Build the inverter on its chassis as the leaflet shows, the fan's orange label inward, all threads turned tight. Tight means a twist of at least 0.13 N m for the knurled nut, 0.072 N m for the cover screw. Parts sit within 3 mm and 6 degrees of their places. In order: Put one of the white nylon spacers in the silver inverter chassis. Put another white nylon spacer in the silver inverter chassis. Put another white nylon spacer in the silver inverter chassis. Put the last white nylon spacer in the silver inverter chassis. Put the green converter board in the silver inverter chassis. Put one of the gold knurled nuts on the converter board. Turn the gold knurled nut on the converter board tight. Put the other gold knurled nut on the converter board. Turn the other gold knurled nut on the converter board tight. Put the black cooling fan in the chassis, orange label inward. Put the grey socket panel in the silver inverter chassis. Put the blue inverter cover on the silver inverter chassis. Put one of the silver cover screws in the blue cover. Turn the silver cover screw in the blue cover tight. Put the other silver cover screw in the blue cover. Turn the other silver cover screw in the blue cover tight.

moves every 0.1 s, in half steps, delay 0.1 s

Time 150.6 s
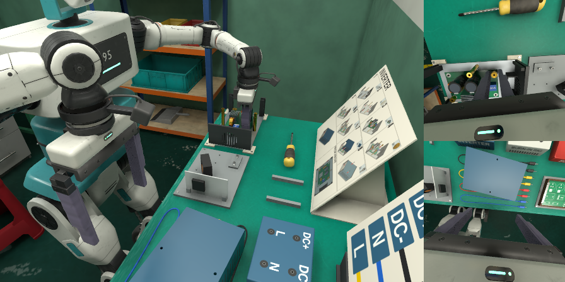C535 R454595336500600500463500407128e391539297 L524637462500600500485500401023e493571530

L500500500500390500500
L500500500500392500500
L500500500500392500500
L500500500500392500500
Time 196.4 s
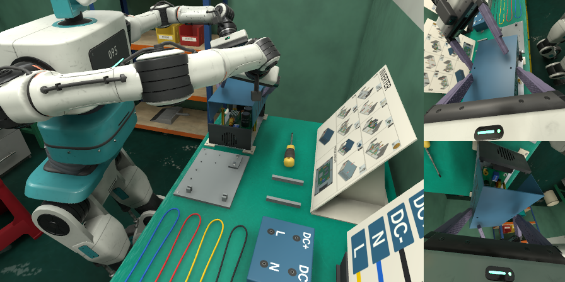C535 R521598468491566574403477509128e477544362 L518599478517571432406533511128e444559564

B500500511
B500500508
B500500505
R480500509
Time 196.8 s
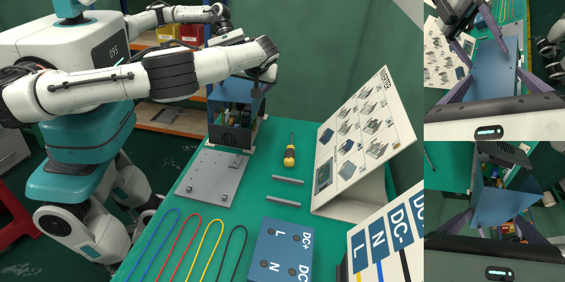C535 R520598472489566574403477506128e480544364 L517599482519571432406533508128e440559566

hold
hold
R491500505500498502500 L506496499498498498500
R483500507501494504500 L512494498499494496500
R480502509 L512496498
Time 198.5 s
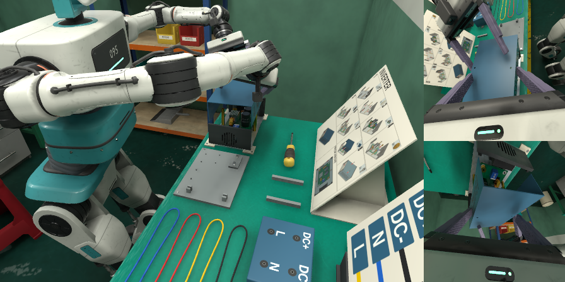C535 R520601472486566574403476504128e480547365 L516601482520572433405532506128e439559566

R480512509 L512506498
R480510509 L512504498
R480508509 L512502498
L514498498
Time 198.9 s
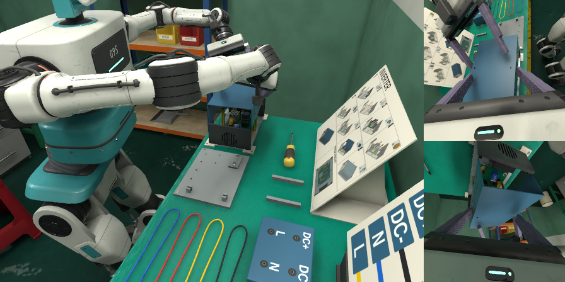C535 R520604472486566574403475504128e481548366 L516604482520572433405532506128e439559566

R483502507 L517496497
R483504505 L517498497
R479506505503494505500 L513498496499494494500
R477504506 L509496495
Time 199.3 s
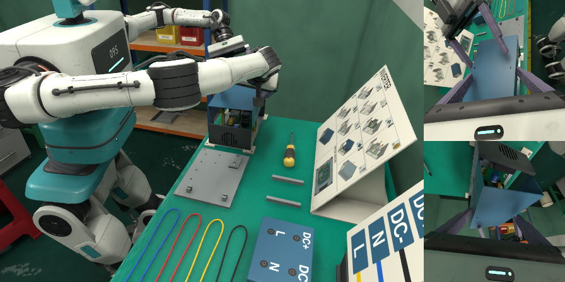C535 R520605472486566574403475504128e481549366 L517605482520572434405532506128e439560566

R473502506 L507494495
R474502508499492506500 L509498497494496497500
R478506511495492507500 L510500500492496497500
R478506513495494507500 L512500502492494497500
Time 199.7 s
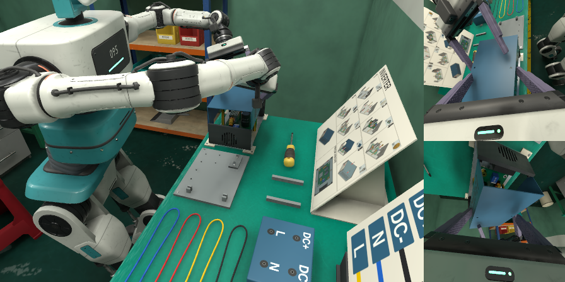C535 R520605471486566574403476504128e481549364 L516606482519571433405531506128e439560566

R480506513497494508500 L512500502494494497500
R482504511 L514498500
R484504510 L518496499496496497500
R485504508499494508500 L518498499
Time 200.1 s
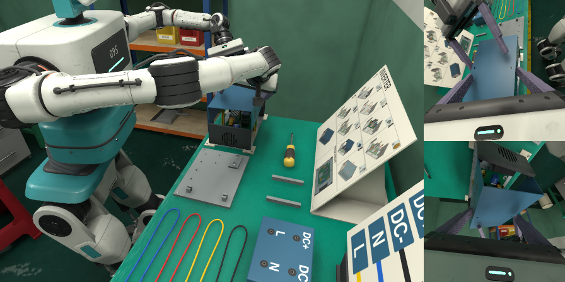C535 R520606472485568572403475504128e481549368 L516607482519570431405531505128e438560566

R482506509498494510500 L516500499496494499500
R482506511500494510500 L516500501496494501500
R482506511502494511500 L514500498498494502500
L514498498
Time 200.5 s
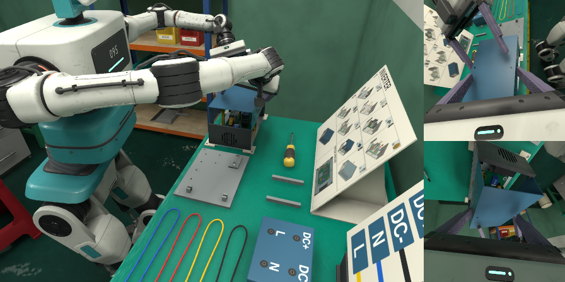C535 R521608472483568571404471505128e481550370 L517608483516570430404528505128e440561566

hold
hold
R480506509 L512502498
R480516509 L512512498
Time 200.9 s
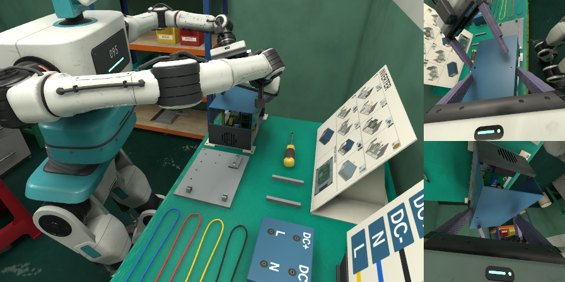C535 R521608472483568571405471505128e481551370 L517609483516570430404527505128e441561566

R480528509 L512524498
R480538509 L514532498
R480544511 L514538500
R480546511 L512540498
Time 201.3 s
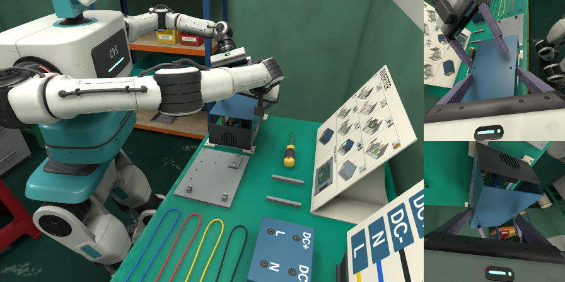C535 R521615472483568571405471505128e481554371 L517616483516570430404527505128e441562565

R478536509 L512532498
R480526509 L512520498
R480518509 L514512498
R480512509 L512506498
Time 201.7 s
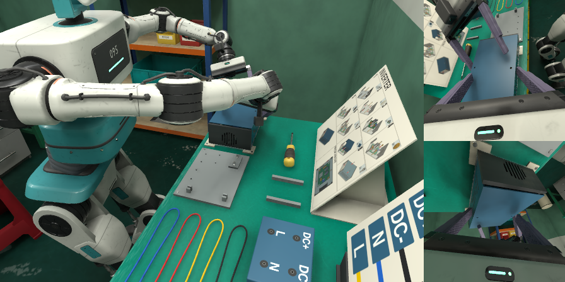C535 R521623472483568571405470505128e481559372 L517623483516570430404527505128e441564565

R480506509 L512500498
hold
hold
R489500504 L506496499
R500498500 L498496502
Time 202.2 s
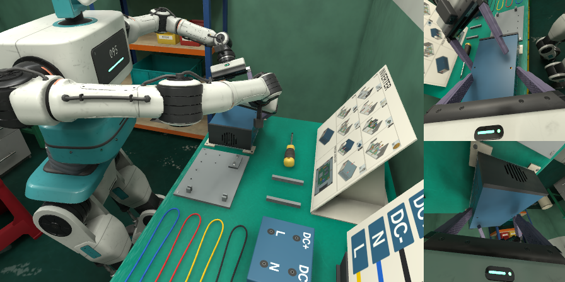C535 R521624472483568571404471505128e481561372 L517624483516570430404527504128e441564565

R511492496 L487494504
R519482493 L479488507
R513454494 L485472506
R503430492 L494460501
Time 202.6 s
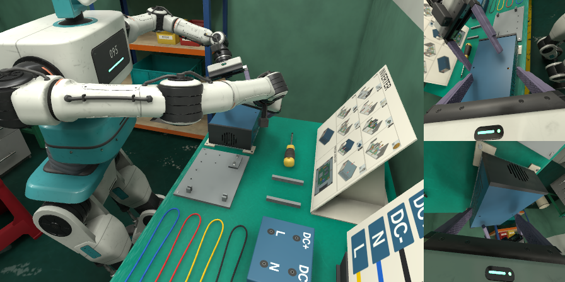C535 R523622471480567571405469502128e481562375 L515623484519569430404529502128e438562566

R488422474494498499500e497434467 L498464500
R472430451487498496500 L500476498500500502494
R457456428481498495500 L502486488503496505500
R448484412479496494500 L500494474507492509476
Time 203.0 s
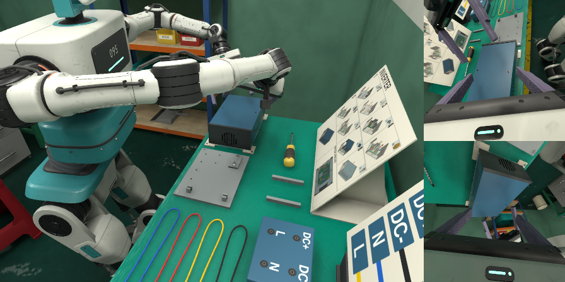C535 R521606466480571568405470503128e481548368 L514616484519569430404528502128e436561567

R447496404477494492500 L501500447514484516500
R447496404475494492500e464436435 L500502423520478524478
R445498404475496494500e460438445 L499504409526474527500e606500448
R445498404475496494500e456444446 L498504402528468529477
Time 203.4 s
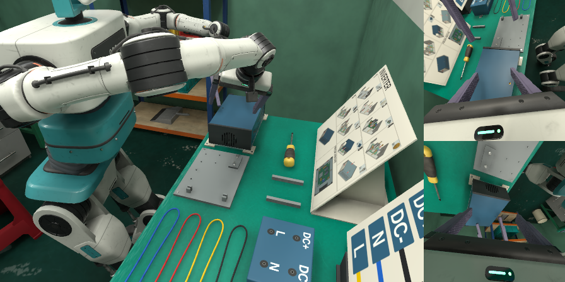C535 R510604446484582554403478505128e475534351 L515615473517578439402517494083e446563563

R445496404475494494500e454448450 L500504399530466527500
R447496404475494494500e451450453 L500506399530464525478
R447498402475496494500e449456455 L498508398531462521500
R447496402475496494500e444460456 L498512402531462519482
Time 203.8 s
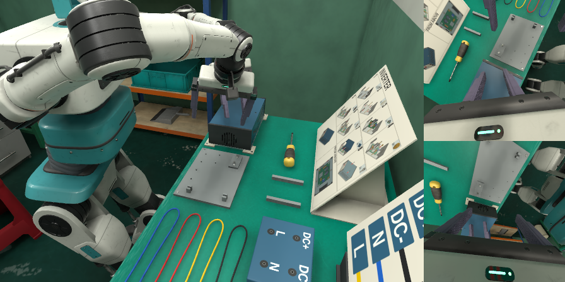C535 R498603425488592538401485506128e465522339 L515616451511592462404500471040e474559544

R445494404475494492500e442464458 L497520410531462519500
R445494404475494492500e440468460 L497530422530460517500
R447494402475496494500e439472462 L496550451528464513500
R449494404475496494500e439478464 L495566481525470510500
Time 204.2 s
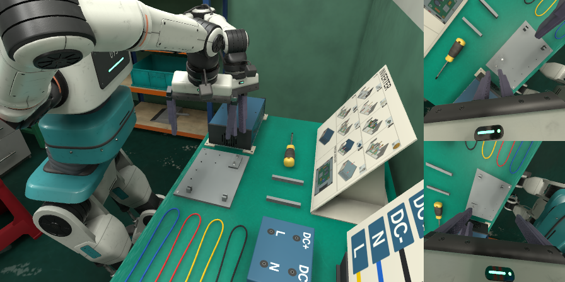C535 R487602403494598521400493505128e451514329 L515621432504599487417496444022e491554512

R451494413477496494500e443492462 L496560497513482504500
R458494424479496494500e456512458 L500540500504494501497
R471496444484498497500 L500518500
R484498463490500498500
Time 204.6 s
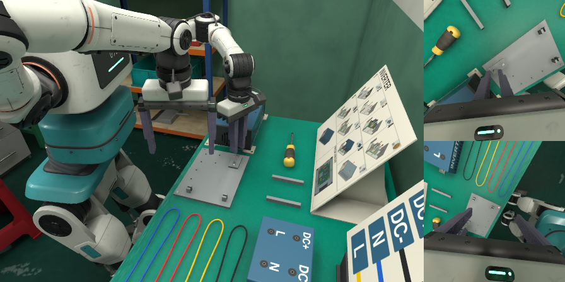C535 R477600384499600505400499503128e439513319 L515633429500600500427500432022e493558501

R493500483
R497500495
hold
hold
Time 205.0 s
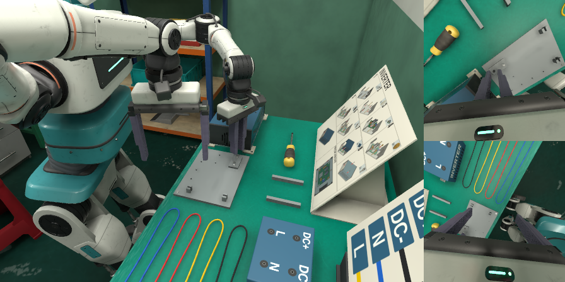C535 R474600379500600500400500503128e436514316 L514633429500600500426500432019e493559501

hold
hold
L502512500
L502524500
L500528500
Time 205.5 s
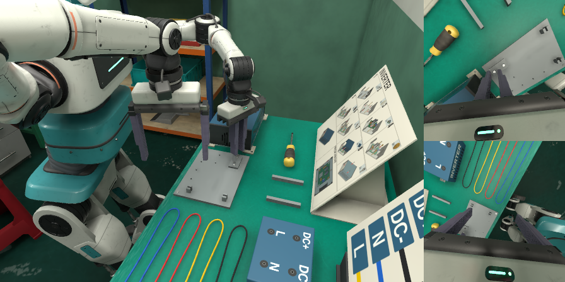C535 R474600379500600500400500503128e436514317 L515635430500600500426500432019e493559501

L498524500
L498514500
hold
hold
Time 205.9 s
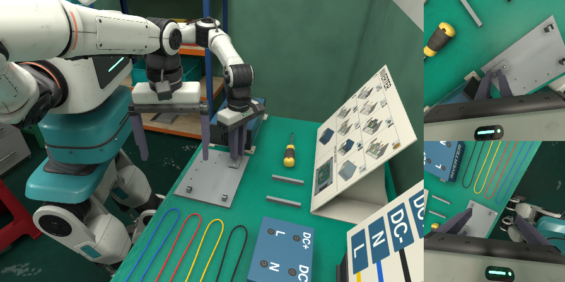C535 R474600379500600500400500503128e436514317 L514639429500600500426500432019e493561501

L500500500500500500481
hold
hold
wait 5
L500488500
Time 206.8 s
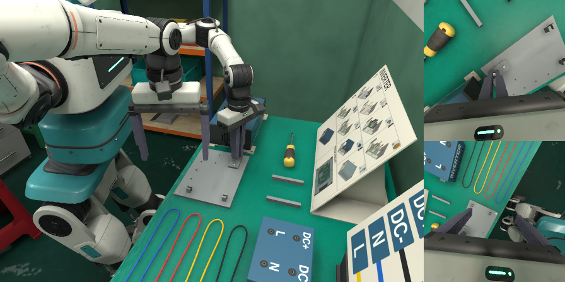C535 R474600379500600500400500503128e436514317 L514639429500600500426500432008e493562501

L502472500500498500500
L503448505500492500500
L506430511502482500500
L512422526502458500500
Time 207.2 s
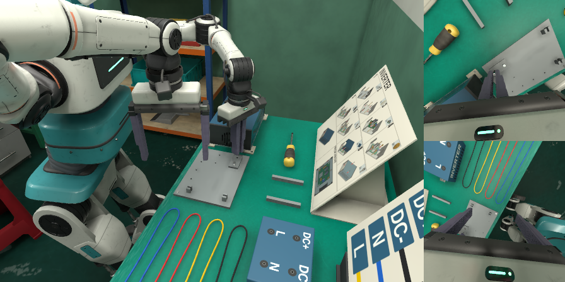C535 R474600379500600500400500503128e436514317 L515633430500600499428500431008e493558502

L518426539500434500500
L522444548500424502500
L522464548500420502500
L524480551502418500500
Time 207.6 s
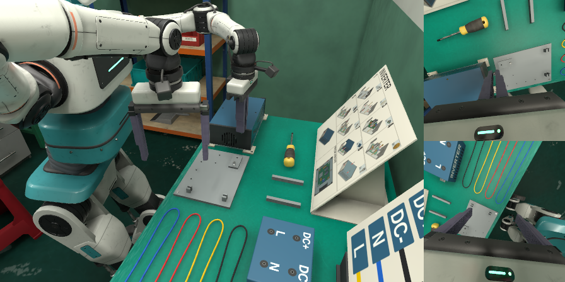C535 R474600379500600500400500503128e436514317 L518618438500600499464499407008e491551508

L522488550502418500500
L522492548502420500500
L524496549500420500500
L524500551500418500500
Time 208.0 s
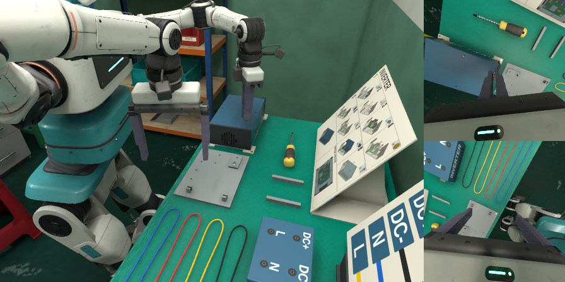C535 R474600379500600500400500503128e436514317 L523614448500600500525500403008e489549515

L524502551502418500500
L524500549502418500500
L522500548502418498500
L522502548500420498500
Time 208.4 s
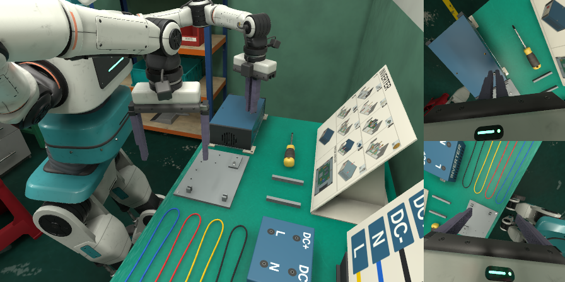C535 R474600379500600500400500503128e436514317 L528614460499600500577500436008e487549522

L523504546500420500500
L519508542500426500500e491496519
L515514533500436500500
L509518518500458500500
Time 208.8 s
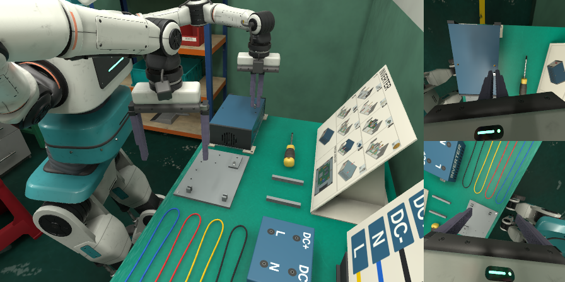C535 R474600379500600500400500503128e436514317 L533615470500600500600500491008e484549527

L503524507500480500500
L500516500500494500500
hold
L500500498500500500500
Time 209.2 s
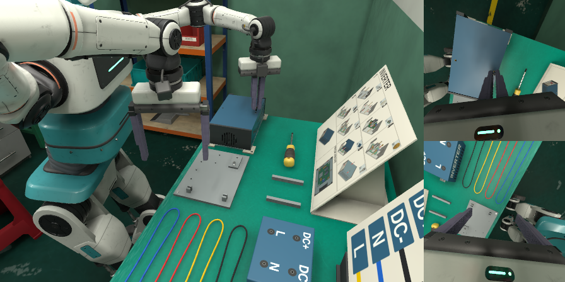C535 R474600379500600500400500503128e436514317 L534619472500600500599500511008e484550529

L500500500
L500500500
L500502500
L500506498
L500510500
L500510500
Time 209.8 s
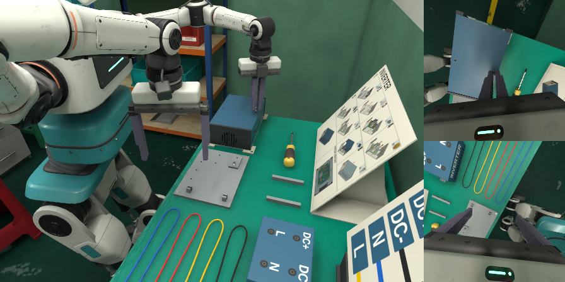C535 R474600379500600500400500503128e436514317 L534620472500600500599500511008e484551528

L500510500
L500510500
L500510500
L500510500
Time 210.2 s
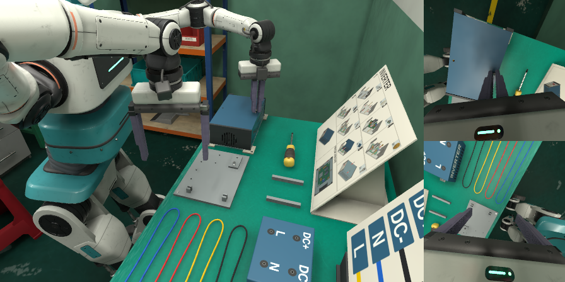C535 R474600379500600500400500503128e436514317 L534622472500600500599500511008e484552528

hold
hold
L500502500500544500500
L500502500500590500500
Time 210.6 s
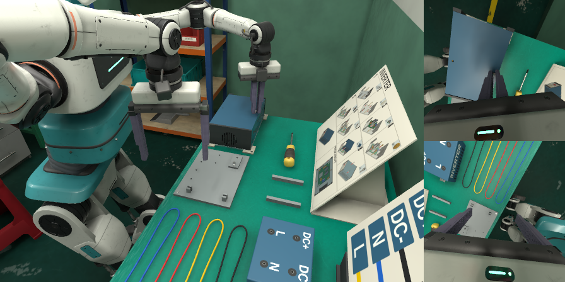C535 R474600379500600500400500503128e436514317 L534623472500600500599500511008e484552528

L500502500500608500500
L502502500500608500500
L502502500500608500500
L502502500500606500500
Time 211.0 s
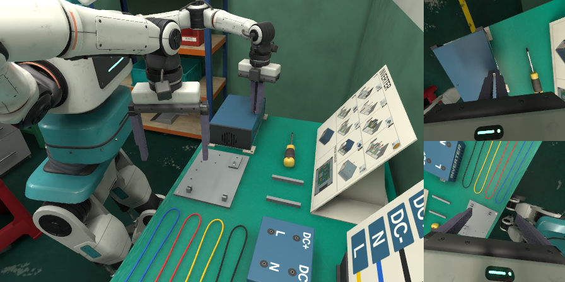C535 R474600379500600500400500503128e436514317 L534623472499600500581500442008e484553528

L502502500498606500500e500496500
L502502500498608500500
L502502500498608498500
L502502498500606498500
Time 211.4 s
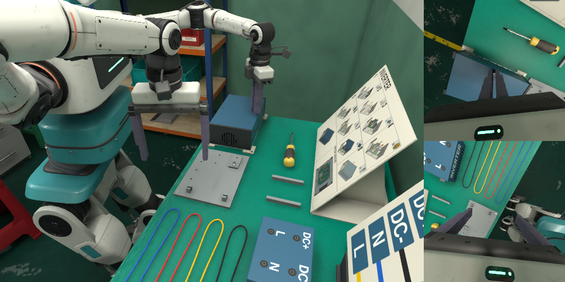C535 R474600379500600500400500503128e436514317 L534623472499600500513500401008e484553528

L502502498500606500500
L502502498498608500500
L502502498498608500500
L502502498498606500500
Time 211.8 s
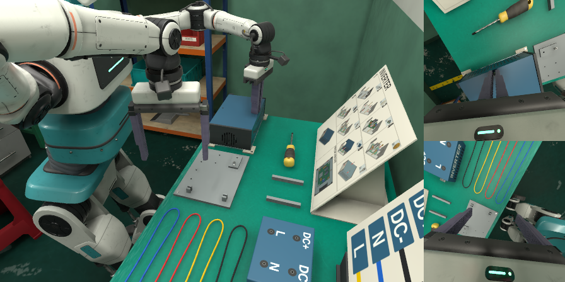C535 R474600379500600500400500503128e436514317 L534623472500600500437500422008e484554528

L502502498500606500500
L502502498498608500500e500496500
L500502498498608500500
L500502498498606500500
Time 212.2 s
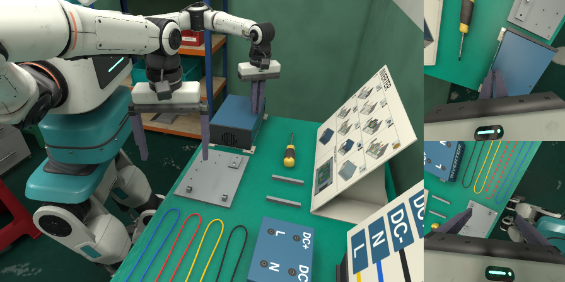C535 R474600379500600500400500503128e436514317 L534623472500600500400500492008e484554528

L500502498500606500500
L500502498500608500500
L500502498500608500500
L500502498498608500500
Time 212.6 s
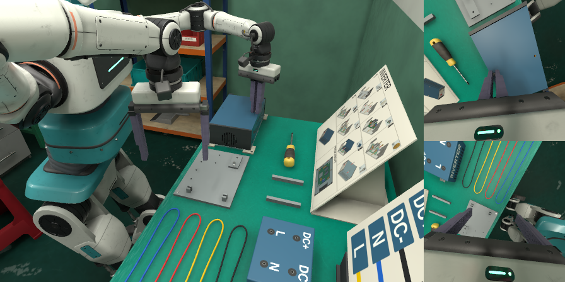C535 R474600379500600500400500503128e436514317 L534623472500600500425500566008e484555529

L500502498498608500500
L500502498500606500500
L500502498500606500500
L500502500500602500500e500498500
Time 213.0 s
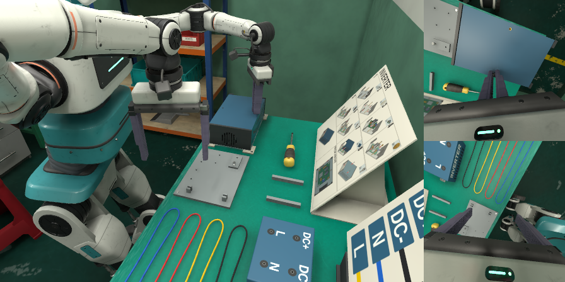C535 R474600379500600500400500503128e436514317 L534623472500600500497500600008e484556529

L500502500500578500500
L500502500500548500510
L500500500500508500500
L500500500500472500500
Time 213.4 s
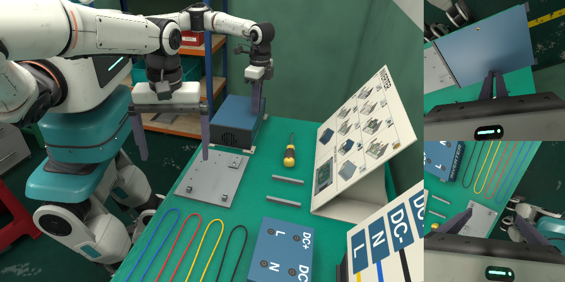C535 R474600379500600500400500503128e436513317 L534623472500600500553500585008e484555528

L500500500500434500500
L500500500500404500500
Re498500500 L500500500500394500500e500494502
L500500500500392500500
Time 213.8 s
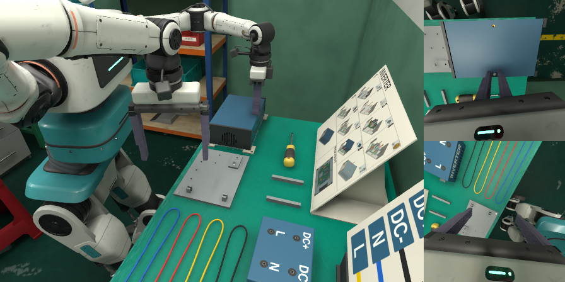C535 R474600379500600500400500503128e436513317 L534623472500600500511500599018e484556529

L500498500500390500500
L500500500500390500500
L500500500500392500500
L500500500500392500500
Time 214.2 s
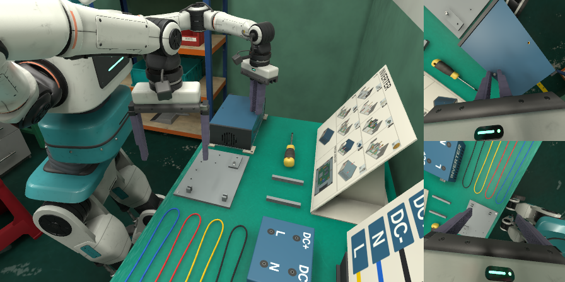C535 R474600379500600500400500503128e436513317 L534623472500600500434500575018e484555529

L500500500500392500500e500496500
L500502500500392500500
L500500500500390500500
L500500500500390500500
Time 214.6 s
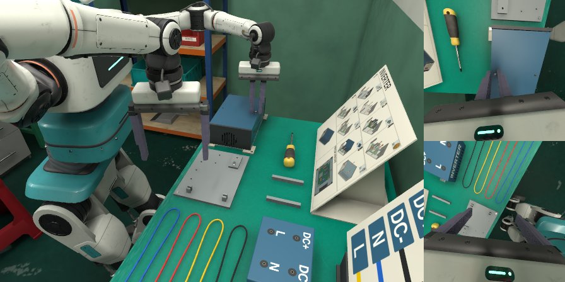C535 R474600379500600500400500503128e437513317 L534623472500600500400500504018e484554528

L500500500500392500500e500492498
L500500500500392500500
L500498500500392500500
L500500500500392500500
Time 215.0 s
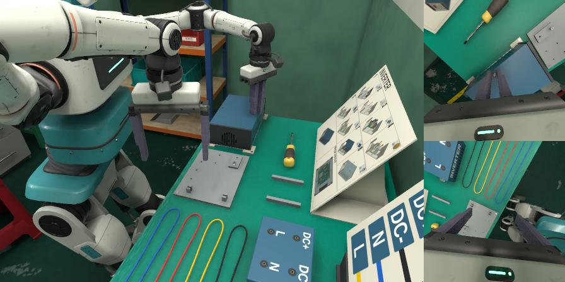C535 R474600379500600500400500503128e436514317 L534623472500600500430500429018e484554528

L500502500500390500500
L500500500500390500500
L500500500500392500500
L500500500500392500500
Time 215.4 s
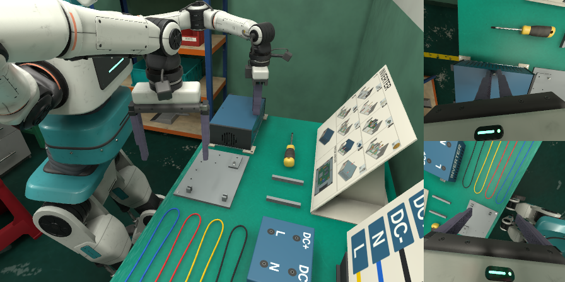C535 R474600379500600500400500503128e436514317 L534623472500600500505500400018e484554528

L500500500500392500500
L500500500500392500500e500492500
L500500500500390500500
L500500500500390500500
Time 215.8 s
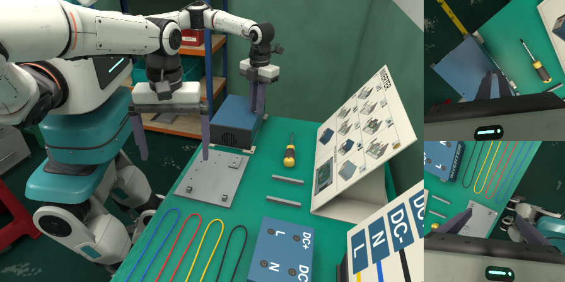C535 R474600379500600500400500503128e436514317 L534623472500600500576500435018e484553529

L500502500500392502500
L500500500500396502482
L500500500502420500500
L500498500502450500500
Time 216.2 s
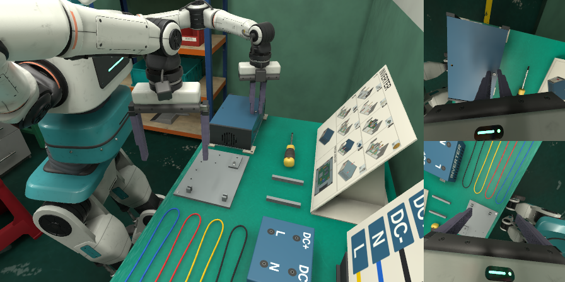C535 R474600379500600500400500503128e436513317 L534623472500600499599500511018e484553529

L500500500500476500500
L500500500
hold
hold
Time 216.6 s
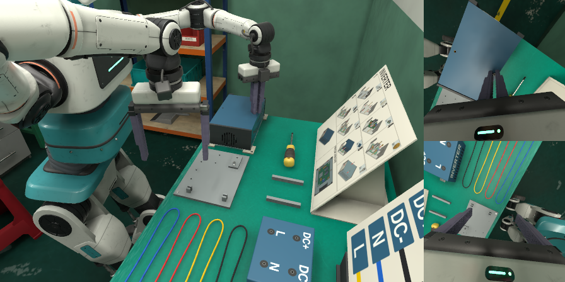C535 R474600379500600500400500503128e436513317 L534623472500600500594500534008e484553528

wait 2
L500500500500544500500
L500500500500588500500e500494498
L500500500500602500500
L500500500500602500500
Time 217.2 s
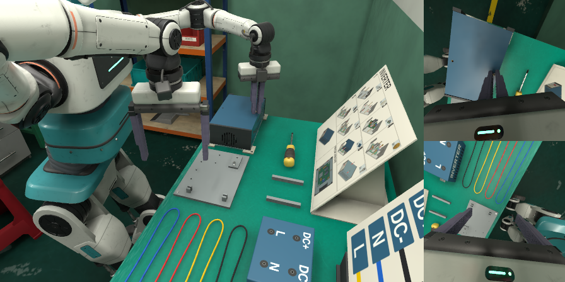C535 R474600379500600500400500503128e436514317 L534623472500600500600500502008e484552528

L500500500500604500500
L500500500500604500500
L502500500500604500500
L502500500500604500500
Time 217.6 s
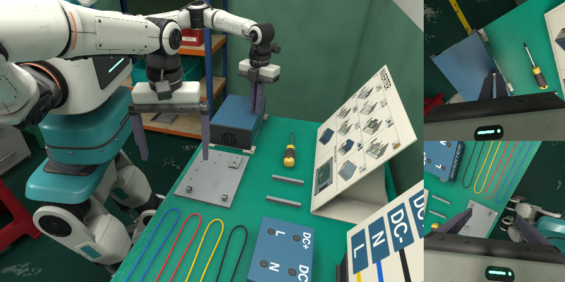C535 R474600379500600500400500503128e436514317 L534623472500600500572500431008e484553528

L502500500500604500500
L502500500500604500500
L502500500498604500500
L502500500498602500500e500494500
